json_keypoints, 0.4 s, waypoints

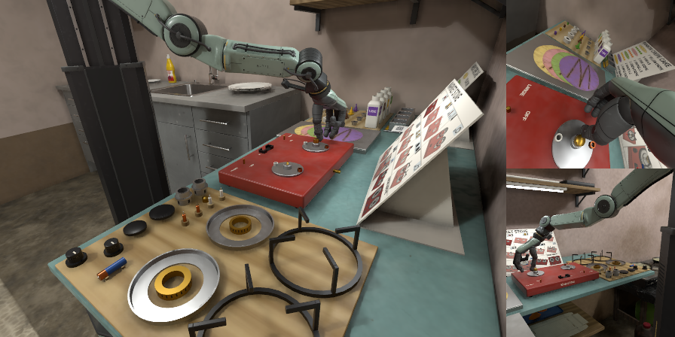R 240 701 87, 0 0 -100, -42 91 0, 28, tips 20 34 148, 31 80 150, 8 81 150, -14 49 79. Base. Camera 1006 258 373, -88 21 -43, 26 97 -4
{"arm": {"points": [240.2, 701.4, 206.9, 250.4, 679.6, 86.9, 230.5, 723.0, 86.8], "thumb": [19.5, 33.9, 148.3], "index": [31.0, 80.4, 149.9], "middle": [8.1, 81.1, 149.6], "ring": [-13.8, 48.6, 79.4]}, "base": [0.0, 0.0, 0.000]}

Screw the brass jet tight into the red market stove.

{"arm": {"points": [250.7, 699.1, 205.7, 262.8, 673.9, 85.7, 239.4, 724.9, 85.7], "thumb": [16.6, 24.9, 149.3], "middle": [8.1, 81.0, 149.6], "ring": [-13.8, 48.2, 79.0]}}
